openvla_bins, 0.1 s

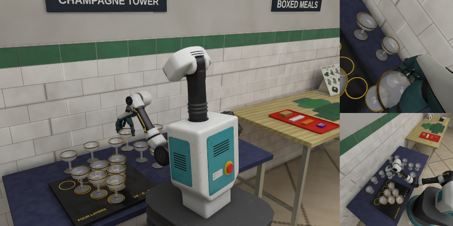R -233 101 1544, 0 94 33, -88 -15 44, 78, tips 14 1 126, 21 93 126, 4 95 125, -13 91 121, -28 92 108. Base. Camera 825, 0 -94 -33

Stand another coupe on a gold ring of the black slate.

121 140 128 127 122 125 168 128 128 128 128 128 128 128 128 128 128 128 128 128 128 128 128 128 128
